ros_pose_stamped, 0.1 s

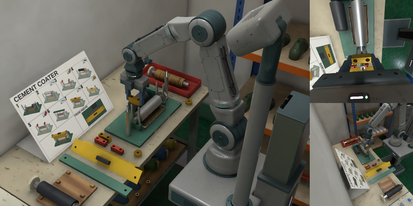R 486 1 176, 0 0 -100, -100 -4 0, 56. Base. Camera -352 1030 1208, 46 -64 -62, -81 -59 1
pose: {position: {x: 0.4860, y: 0.0006, z: 0.1762}, orientation: {x: 0.722, y: -0.692, z: 0.000, w: 0.001}}
gripper: {position: 0.0557}
base: {forward: 0.0000, left: 0.0000, turn_left: 0.000}

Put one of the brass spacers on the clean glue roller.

pose: {position: {x: 0.4858, y: 0.0012, z: 0.1741}, orientation: {x: 0.722, y: -0.692, z: 0.000, w: 0.001}}
gripper: {position: 0.0497}
base: {forward: -0.0001, left: 0.0000, turn_left: 0.000}
